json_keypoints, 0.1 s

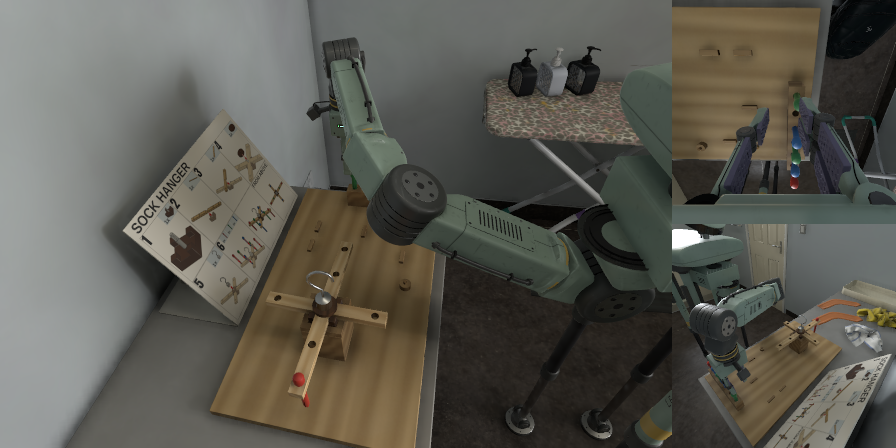R 648 -359 167, -1 0 -100, -20 -98 0, 36. Base. Camera 600 451 757, 9 -71 -70, -100 -4 -9
{"arm": {"points": [649.2, -359.8, 287.1, 654.0, -331.9, 167.1, 642.9, -386.9, 167.0]}, "base": [0.0, 0.0, 0.000]}

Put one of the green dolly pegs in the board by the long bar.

{"arm": {"points": [643.0, -379.3, 277.1, 648.2, -352.2, 157.0, 637.1, -407.2, 157.2]}}
